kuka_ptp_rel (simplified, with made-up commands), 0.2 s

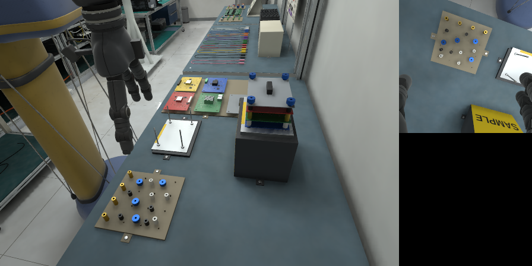R joints 7 103 -26 124 -66 1 33, 451 -623 285, 0 3 -100, 5 100 3, 152, tips 0 -92 177, 15 90 178, -15 90 178. Torso joints 902. Base. Camera 570 -1029 538, 3 78 -62, 99 -10 -7

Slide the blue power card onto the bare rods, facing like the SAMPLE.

PTP_REL {A1 3.07, A2 -3.33, A3 -2.30, A4 1.31, A5 -1.83, A6 -2.81, A7 2.60}
